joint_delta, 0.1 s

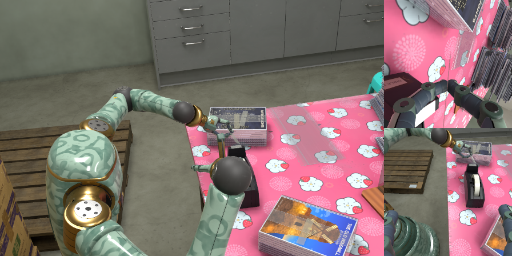R joints 86 55 -25 102 131 -94 64, 356 -154 315, 1 87 -50, 100 0 2, 83, tips 0 -50 96, 0 49 97. L joints 76 77 -64 129 -140 65 68, 468 255 112, 82 4 -57, 56 13 82, 0, tips 0 3 96, 0 -4 96. Torso joints 229. Camera 240 -869 873, 8 84 -54, 99 -14 -7

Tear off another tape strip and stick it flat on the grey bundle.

L488505492509460567529500t500491495i500512494
